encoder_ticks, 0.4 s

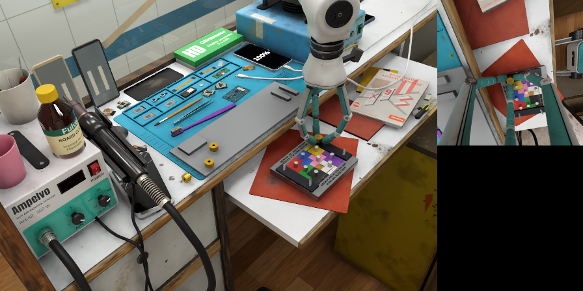R joints 138 39 -108 99 -74 84 100, 611 -107 748, 0 0 -100, -73 69 0, 15, tips 0 -14 200, 14 7 201, -10 7 200. Torso joints 77. Base. Camera 235 498 1339, 57 -49 -65, -70 -71 -8
3613,2491,816,3180,1211,3002,3189,15,0,-14,200,14,7,201,-10,7,200,77,0,0,2048

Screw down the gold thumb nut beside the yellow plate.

3647,2484,770,3180,1235,2975,3668,14,0,9,191,-14,-7,187,12,-10,187,76,0,0,2048
